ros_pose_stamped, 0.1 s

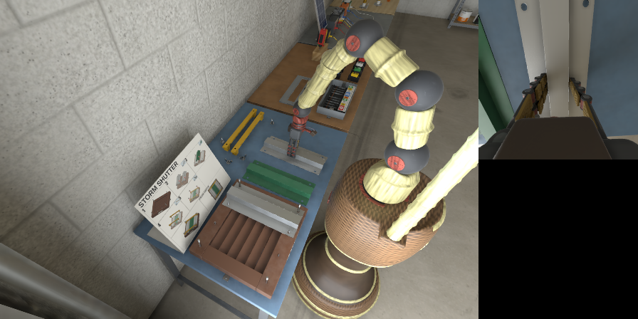R 455 -190 830, 0 0 -100, -5 -100 0, 49. Base. Camera 226 769 1834, 34 -57 -75, -87 -49 -3
pose: {position: {x: 0.4547, y: -0.1904, z: 0.8296}, orientation: {x: -1.000, y: 0.023, z: 0.001, w: 0.002}}
gripper: {position: 0.0490}
base: {forward: 0.0000, left: 0.0000, turn_left: 0.000}

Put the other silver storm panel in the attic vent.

pose: {position: {x: 0.4548, y: -0.1904, z: 0.8300}, orientation: {x: -1.000, y: 0.023, z: 0.001, w: 0.002}}
gripper: {position: 0.0391}
base: {forward: 0.0000, left: 0.0002, turn_left: 0.000}
